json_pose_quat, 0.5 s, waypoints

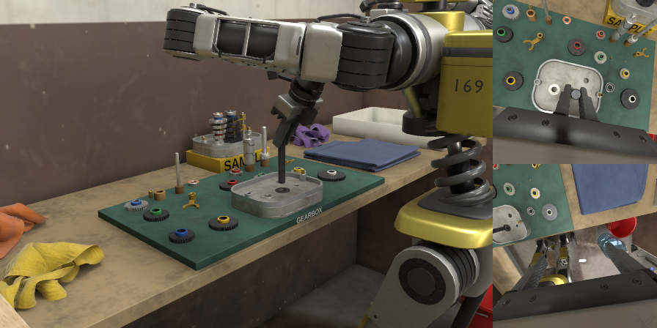R 280 -270 1138, 0 0 -100, 0 -100 0, 110. L 352 62 971, 50 0 -87, 0 -100 0, 16. Base. Camera -356 856 1228, 69 -66 -28, -70 -72 -3
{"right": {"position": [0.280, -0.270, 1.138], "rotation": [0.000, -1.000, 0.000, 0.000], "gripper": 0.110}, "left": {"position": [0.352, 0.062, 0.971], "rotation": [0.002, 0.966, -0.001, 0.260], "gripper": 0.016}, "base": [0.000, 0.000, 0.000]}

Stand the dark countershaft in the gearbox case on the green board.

{"right": {"position": [0.279, -0.270, 1.139]}, "left": {"position": [0.351, 0.061, 0.961], "rotation": [0.001, 0.967, -0.001, 0.256], "gripper": 0.000}, "base": [-0.001, 0.000, 0.000]}
